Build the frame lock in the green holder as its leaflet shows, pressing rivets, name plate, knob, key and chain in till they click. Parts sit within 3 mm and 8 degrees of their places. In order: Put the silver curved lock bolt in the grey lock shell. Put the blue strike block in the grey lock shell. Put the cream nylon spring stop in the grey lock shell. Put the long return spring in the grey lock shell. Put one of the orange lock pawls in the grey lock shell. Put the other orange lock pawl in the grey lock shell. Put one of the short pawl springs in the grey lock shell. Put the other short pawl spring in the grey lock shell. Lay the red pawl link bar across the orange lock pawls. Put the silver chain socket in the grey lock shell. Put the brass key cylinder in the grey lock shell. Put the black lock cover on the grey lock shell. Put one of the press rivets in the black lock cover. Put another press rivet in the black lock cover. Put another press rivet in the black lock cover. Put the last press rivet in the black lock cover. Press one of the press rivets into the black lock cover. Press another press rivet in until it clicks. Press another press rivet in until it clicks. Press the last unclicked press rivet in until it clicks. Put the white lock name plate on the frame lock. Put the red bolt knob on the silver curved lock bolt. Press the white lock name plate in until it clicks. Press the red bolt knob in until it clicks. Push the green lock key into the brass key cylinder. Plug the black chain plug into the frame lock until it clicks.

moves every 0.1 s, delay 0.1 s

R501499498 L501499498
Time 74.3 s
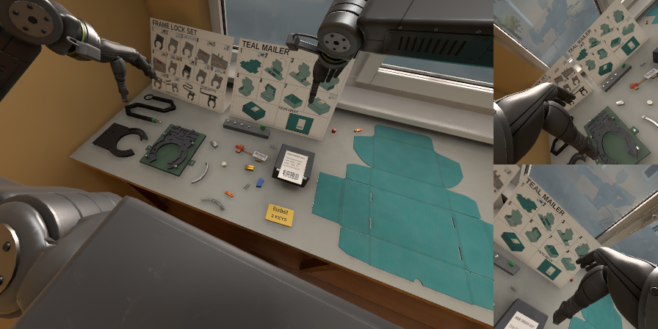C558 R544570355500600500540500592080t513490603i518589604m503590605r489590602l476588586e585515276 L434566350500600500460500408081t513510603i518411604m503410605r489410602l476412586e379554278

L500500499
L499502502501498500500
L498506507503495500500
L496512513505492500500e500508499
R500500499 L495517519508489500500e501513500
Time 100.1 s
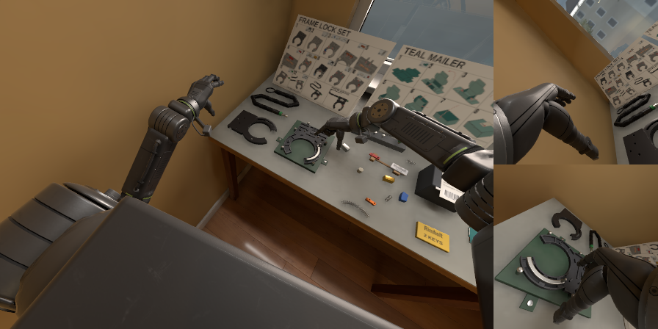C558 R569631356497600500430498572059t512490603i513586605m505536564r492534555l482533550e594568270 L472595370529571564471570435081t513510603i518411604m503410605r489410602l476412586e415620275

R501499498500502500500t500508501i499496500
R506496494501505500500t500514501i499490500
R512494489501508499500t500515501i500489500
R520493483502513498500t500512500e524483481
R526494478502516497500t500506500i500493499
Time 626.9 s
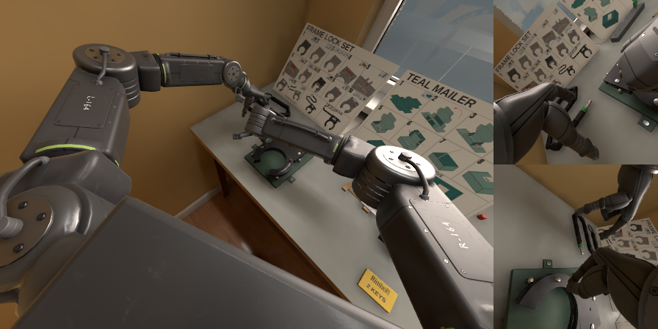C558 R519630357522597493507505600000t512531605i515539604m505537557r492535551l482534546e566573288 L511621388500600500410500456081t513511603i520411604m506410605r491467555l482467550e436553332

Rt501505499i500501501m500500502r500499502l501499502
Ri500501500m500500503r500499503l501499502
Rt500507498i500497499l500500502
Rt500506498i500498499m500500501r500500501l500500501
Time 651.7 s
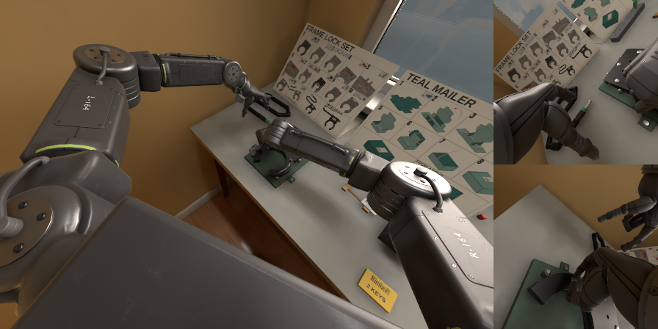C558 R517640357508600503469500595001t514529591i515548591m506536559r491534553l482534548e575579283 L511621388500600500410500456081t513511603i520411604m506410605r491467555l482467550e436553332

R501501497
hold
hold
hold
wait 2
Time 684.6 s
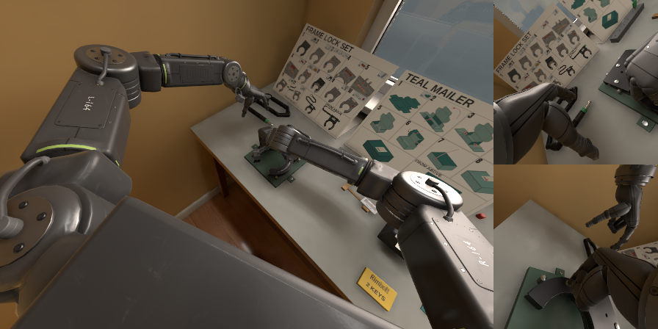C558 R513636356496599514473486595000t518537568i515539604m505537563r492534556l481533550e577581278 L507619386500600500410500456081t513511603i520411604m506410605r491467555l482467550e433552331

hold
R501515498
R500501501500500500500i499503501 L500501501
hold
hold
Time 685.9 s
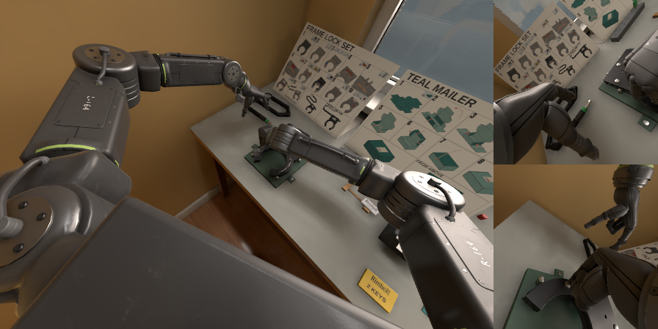C558 R517635358496599513473486595000t518537568i514541605m505537563r492534556l481533550e581582280 L511621388500600500410500456081t513511603i520411604m506410605r491467555l482467550e436553332

R501487498
R501492498
hold
hold
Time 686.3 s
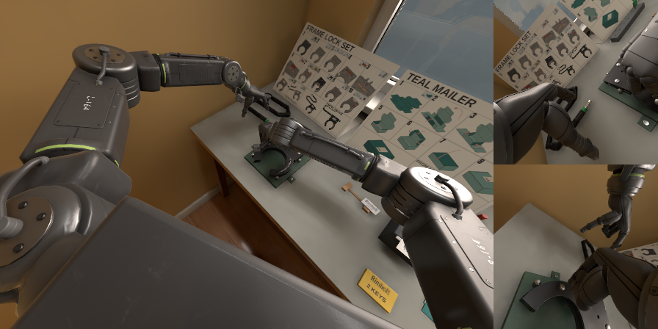C558 R517631357497599512472488595000t518537568i514540605m505537563r492534556l481533550e582580280 L510621388500600500410500456081t513511603i520411604m506410605r491467555l482467550e436553332

R500499499
hold
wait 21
R506499502
R512500506
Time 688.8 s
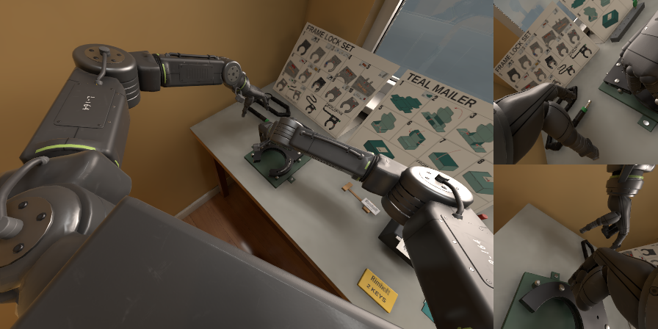C558 R517631357497599512472488595000t518537568i514540605m505537563r492534556l481533550e582579280 L510621388500600500410500456081t513511603i520411604m506410605r491467555l482467550e436553332

R521500512
R528501517
R535501521e505491501
R537501523
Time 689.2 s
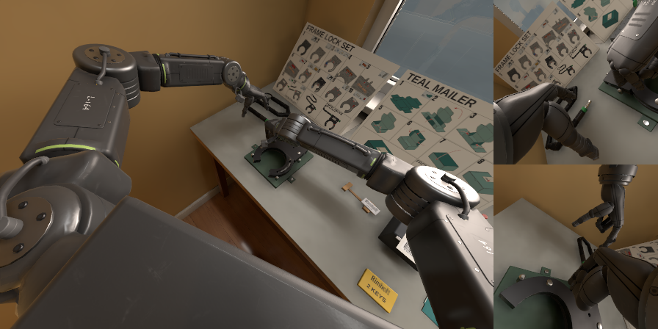C558 R524631362497599511472488595000t518537568i514540605m505537563r492534556l481533550e583579280 L511621388500600500410500456081t513511603i520411604m506410605r491467555l482467550e436553332

R533503520
R526506516
R516509509
R508510503
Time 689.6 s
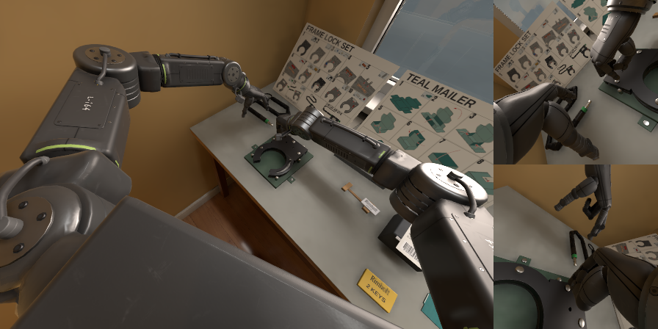C558 R534633369496599511472488595000t518537568i514540605m505537563r492534556l481533550e584577280 L510621387500600500410500456081t513511603i520411604m506410605r491467555l482467550e436553332

R503509500
R501509498
R501508498
R500508498
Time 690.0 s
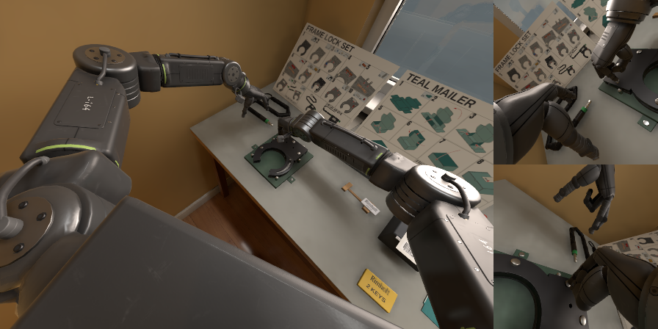C558 R536637370496599512472488595000t518537568i514540605m505537563r492534556l481533550e583578280 L510621387500600500410500456081t513511603i520411604m506410605r491467555l482467550e436553332

R500510497
R501513497
R501516497
R501519497
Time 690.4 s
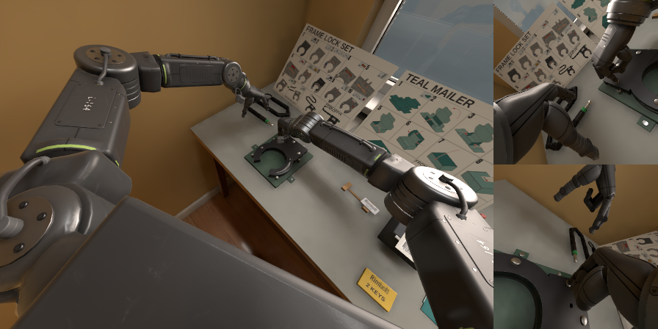C558 R532636368496599513472486595000t518537568i514540605m505537563r492534556l481533550e580578278 L507620385500600500410500456081t513511603i520411604m506410605r491467555l482467550e433552330

hold
hold
Ri500501500
hold
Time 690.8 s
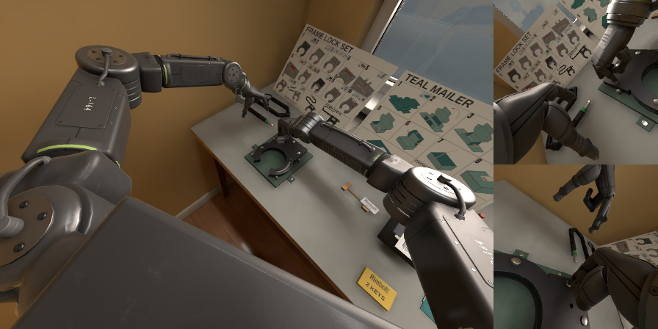C558 R532636369496599514472486595000t518537568i515540604m505537563r492534556l481533550e579578279 L507620386500600500410500456081t513511603i520411604m506410605r491467555l482467550e433553331

hold
R501513496i500502501
R501506496i499504501
R504494496i500503501
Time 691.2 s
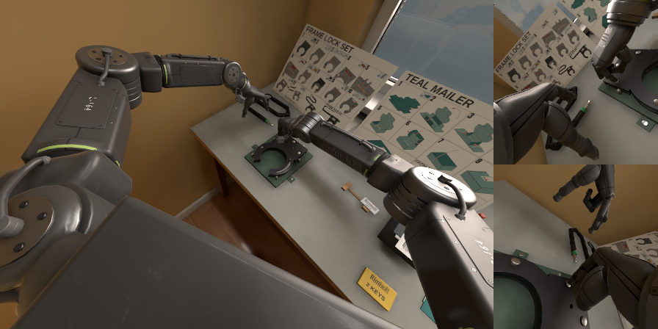C558 R532636368496599514472486595000t518537568i514540605m505537563r492534556l481533550e579578279 L507620386500600500410500456081t513511603i520411604m506410605r491467555l482467550e433553331

R509484496i500501500e512487499
R522481492
R532484487
R534496484i500501501
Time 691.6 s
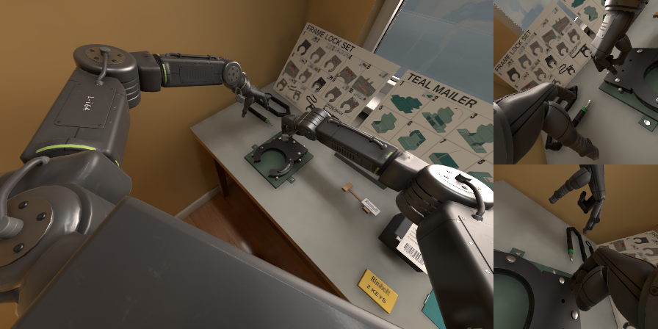C558 R532633365497599512473488595000t518537568i515539604m505537563r492534556l481533550e579576276 L503621385500600500410500457081t513511603i520411604m506410605r491467555l482467550e429553329

R529503487
R519509492
R510510496
R503510498
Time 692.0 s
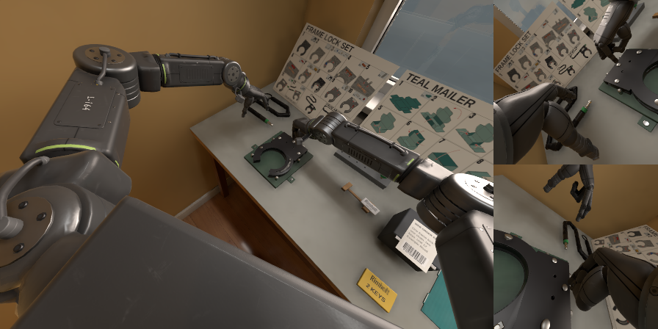C558 R549634365496599512472487595000t518537568i515540605m505537563r492534556l481533550e594576275 L510621388500600500410500456081t513511603i520411604m506410605r491467555l482467550e436553332

R501509498
R500509498
R500509497
R500510497
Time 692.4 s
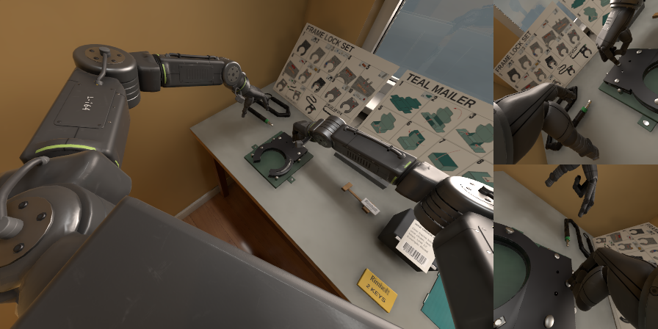C558 R549637365496599512472487595000t518537568i515540605m505537563r492534556l481533550e594578274 L510621387500600500410500456081t513511603i520411604m506410605r491467555l482467550e436553332

R500513497i499500500
R500516497
R501518497
R501518497i500499500
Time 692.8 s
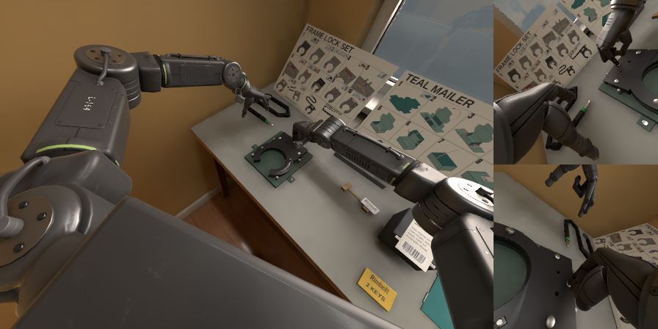C558 R546636363496599513472486595000t518537568i514541605m505537563r492534556l481533550e590577272 L507620385500600500410500456081t513511603i520411604m506410605r491467555l482467550e433552330

hold
hold
R501516496
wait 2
R501509496
R501502497498500499500
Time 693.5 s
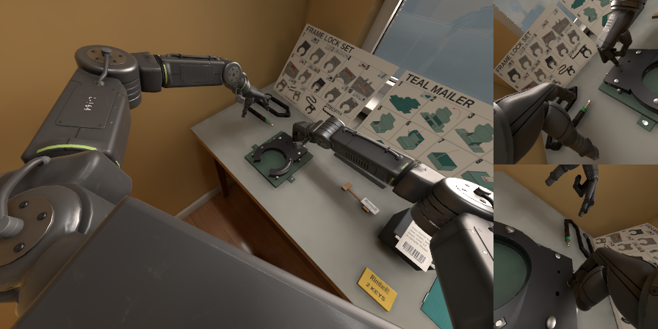C558 R546637363496599513472486595000t518537568i514540605m505537563r492534556l481533550e590578272 L507620385500600500410500456081t513511603i520411604m506410605r491467555l482467550e433553330

R500492497499499497500
R499482497500498494500e503486505
R496480496502495489500
R495484495504493485500
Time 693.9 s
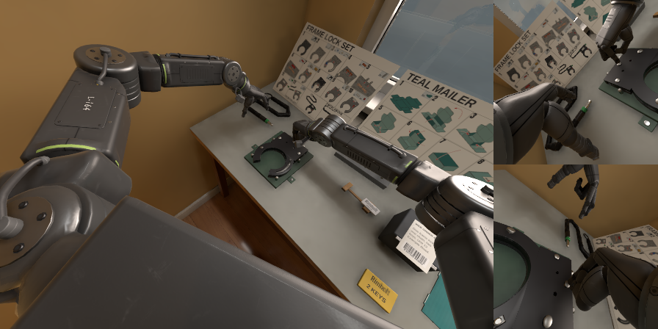C558 R549634365500599513471488595000t518537568i515539604m505537563r492534556l481533550e594577274 L511621388500600500410500456081t513511603i520411604m506410605r491467555l482467550e436553332

R494493494505491482500i500501500
R493498495505490481500
R493500495506490481500
R494500495507490481500
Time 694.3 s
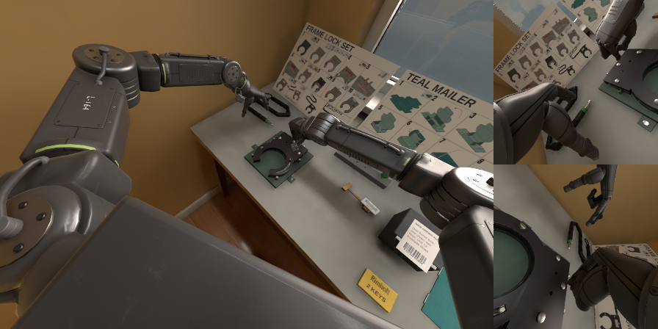C558 R547632364518596519459490591000t518537568i515538604m505537563r492534556l481533550e594573276 L510621388500600500410500456081t513511603i520411604m506410605r491467555l482467550e436553332

R494500494508490482500i500501500
R495500494508490482500
R495501494508490483500i500501500
R495501494508491485500i500501500
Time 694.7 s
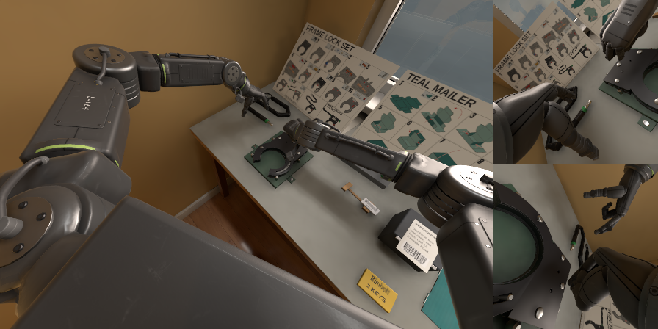C558 R546632362536588530447493584000t518537568i515538604m505537563r492534556l481533550e593573277 L510621387500600500410500456081t513511603i520411604m506410605r491467555l482467550e436553332

R496501495507492487500i499502501
R497501495506493489500
R497501496505495492500i500501501
R498501497504496494500i500501501
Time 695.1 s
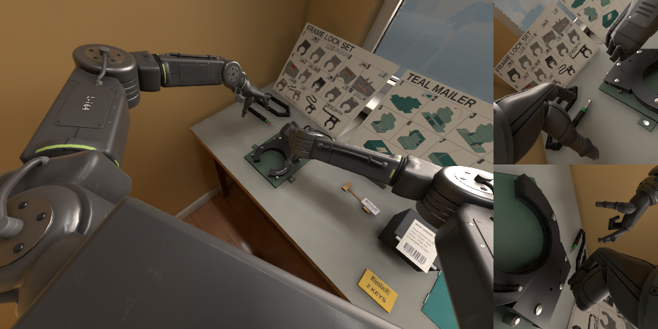C558 R545632362545579541438495578000t518537568i515539604m505537563r492534556l481533550e593574277 L510621388500600500410500456081t513511603i520411604m506410605r491467555l482467550e436553332

R499500498
hold
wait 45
Rt500500505i499507502
Rt498494523i497523504
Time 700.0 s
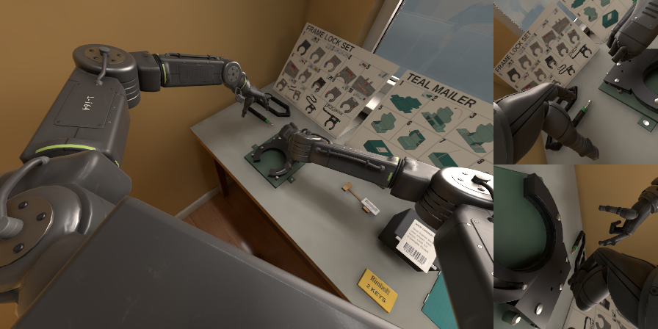C558 R545632361547576544436495577000t518537568i515539604m505537563r492534556l481533550e592574277 L510621388500600500410500456081t513511603i520411604m506410605r491467555l482467550e436553332

Rt496475535i497539502
Rt496459530i499543498l501500500
Rt496458515i500531496
hold
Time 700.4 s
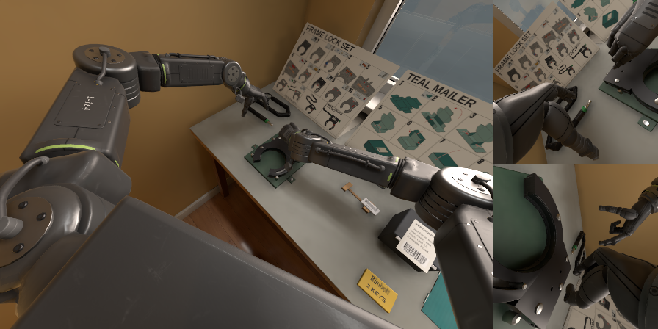C558 R545632361547576544436495577024t514517602i512571608m505537563r492534556l481533550e592574277 L510621388500600500410500456081t513511603i520411604m506410605r491467555l482467550e436553332

Rt499488498i500507498
hold
Rt500498500
R498498498500500501500t500509501i500496501
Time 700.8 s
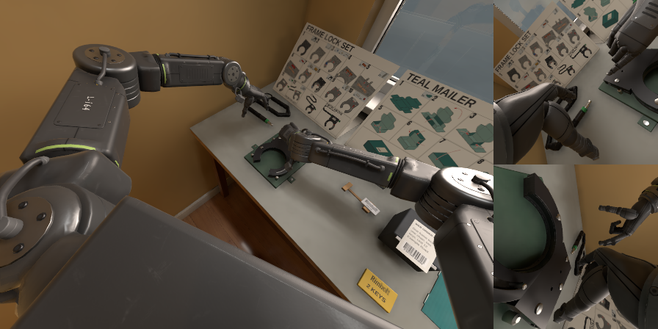C558 R545632361547576544436495577059t513490603i512588604m505537563r492534556l482533550e592574277 L510621388500600500410500456081t513511603i520411604m506410605r491467555l482467550e436553332

R494496497498498502500t500515501i500490501e499493503
R487494496495496504500t500515501i500489501
R480492495493494506500t500513500i500487500
R473493493490493508500t500507500i500488500
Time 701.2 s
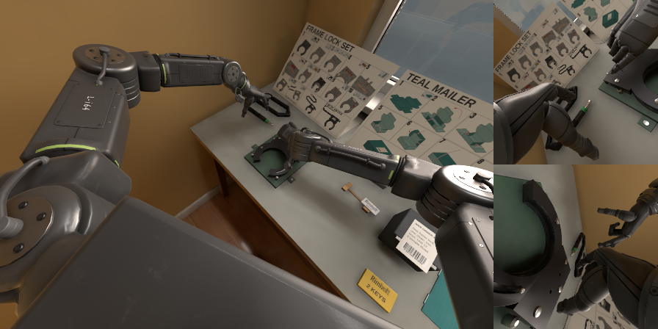C558 R543631361545578543435495575042t513503604i513579605m505537563r492534556l482533550e592573278 L510621388500600500410500456081t513511603i520411604m506410605r491467555l482467550e436553332

R468495492488492510500t500507500i500489500
R464498492487491511500t500505500i500495500
R463500492486490510500i500497500
R464502492486491510500t502518497i502483497m500500498r500500498l500500498
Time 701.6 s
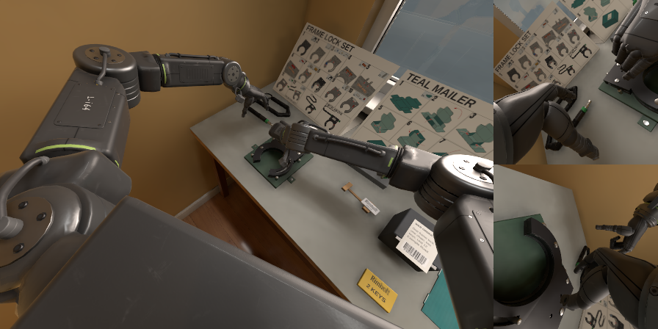C558 R532630359533587536428498570027t512512604i513566605m505537563r492534556l482533550e589569280 L510621388500600500410500456081t513511603i520411604m506410605r491467555l482467550e436553332

R466503493487491509500t500501500i500499500m500500499r500501500l501500500
R470503494489493508500m499500500e481495510
R475504494491494506500t499492501m500500501r500500501l500500501
R481504495492495505500
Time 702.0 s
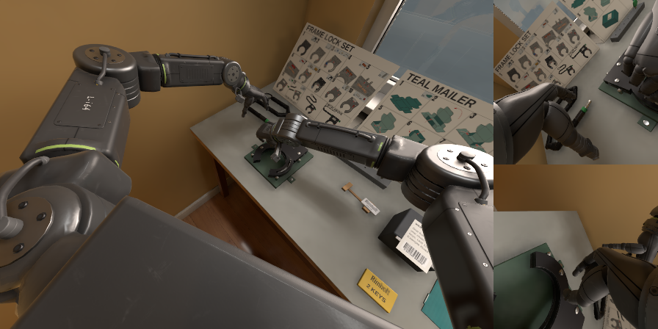C558 R520632356520595525422500562019t513518604i513562605m505537562r492534555l482533550e583567284 L510621388500600500410500456081t513511603i520411604m506410605r491467555l482467550e436553332

R487504496494496504500
R492503497
R496501498
hold
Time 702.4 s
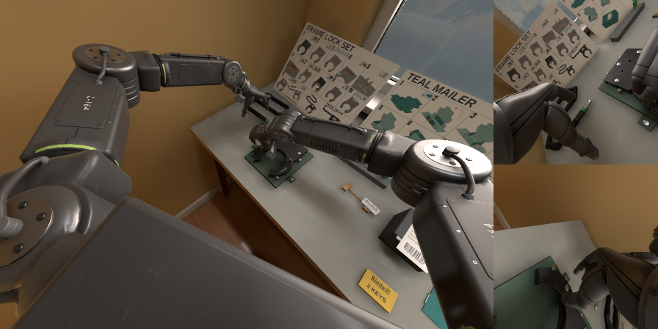C558 R514633355515597518419501558024t512514604i513565605m505537562r492534556l482533550e579567286 L511621387500600500410500456081t513511603i520411604m506410605r491467555l482467550e436553332

R500499498
hold
hold
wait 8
R500505498499500500500
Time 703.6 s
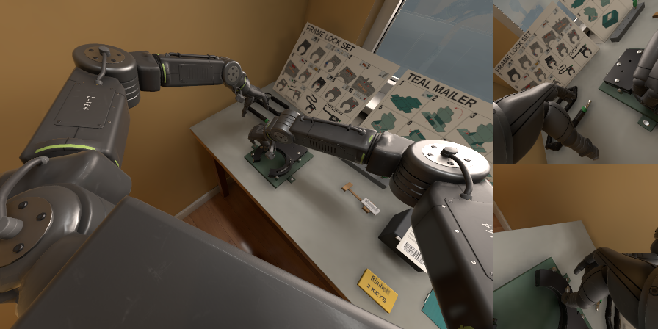C558 R514633355514597518419501558024t512514604i513565605m505537562r492534556l482533550e579567286 L510621387500600500410500456081t513511603i520411604m506410605r491467555l482467550e436553332

R500511498
R500518498
R500520498
R501518498
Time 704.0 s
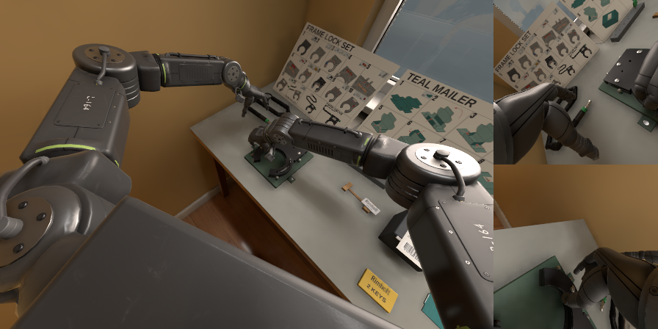C558 R514637355514598517419502558024t512514604i513565605m505537562r492534556l482533550e578569286 L510621388500600500410500456081t513511603i520411604m506410605r491467555l482467550e436553332

R501513498
hold
hold
R500500498
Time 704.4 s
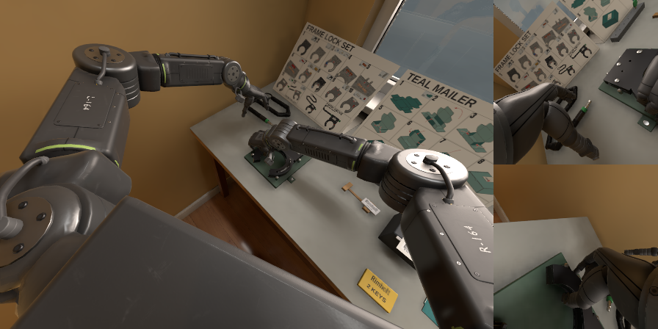C558 R514642355514598517419502558024t512514604i513565605m505537562r492534556l482533550e577572285 L511621387500600500410500456081t513511603i520411604m506410605r491467555l482467550e436553332

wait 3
Rt500503500i500498500
Rt500506500i500495500
hold
Rt500505500i500495500
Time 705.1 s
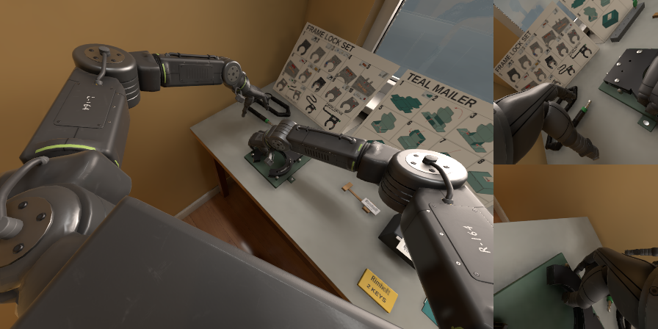C558 R514642355514597517419502558021t512516604i513563605m505537562r492534556l482533550e577573285 L511621387500600500410500456081t513511603i520411604m506410605r491467555l482467550e436553332

Rt500499500i500495500
Ri500495500
Ri500495500
Ri500495500
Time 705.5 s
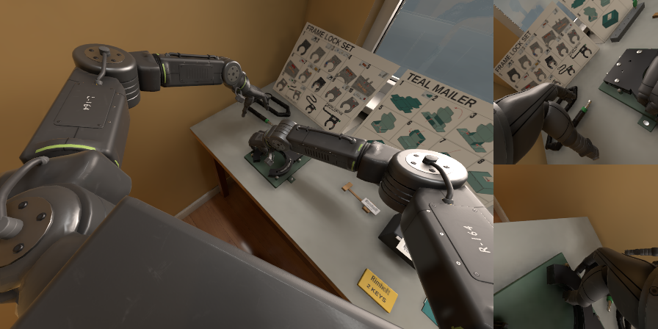C558 R514642355514597517419502558017t512518604i513557605m505537562r492534556l482533550e577572285 L510621388500600500410500456081t513511603i520411604m506410605r491467555l482467550e436553332

Rt500503500i500498500
Rt501511498i501490497m500500499r500500499l500500499
Rt502520495i503482493m500500497r500500497l501500498
Rt503526491i505475488
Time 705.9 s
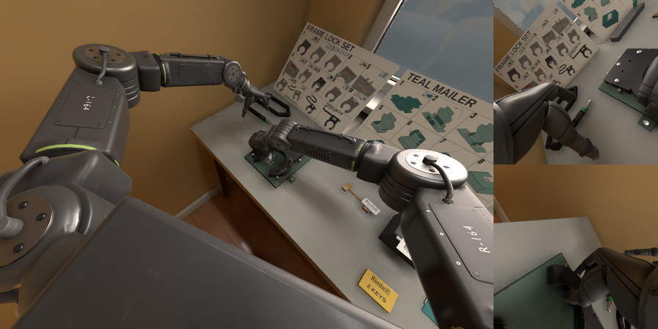C558 R514642355514597517419502558013t513519604i513555605m505537562r492534555l482533550e577572285 L511621387500600500410500456081t513511603i520411604m506410605r491467555l482467550e436553332

Ri504477490m500500497l501500498
Rt503525491i505475489m500500497r500500498l501500498
Rr500500498
Rt502524492m500500497r500500498l500500498
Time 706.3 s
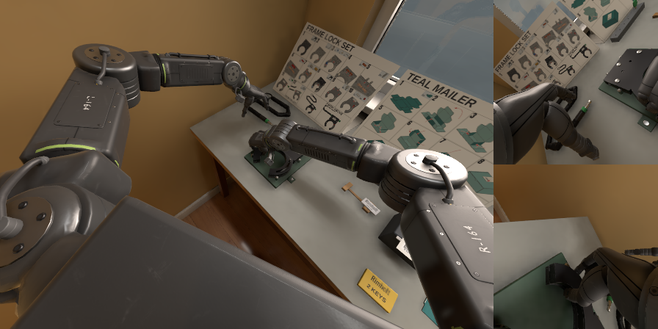C558 R514642355514597517419502558011t513522604i513554605m506537558r492534552l483533547e577572285 L511621387500600500410500456081t513511603i520411604m506410605r491467555l482467550e436553332

Rr500500498l500500498
hold
Rm500500498r500500498l500500498
hold
hold
Rm500501498r500501499l500501499
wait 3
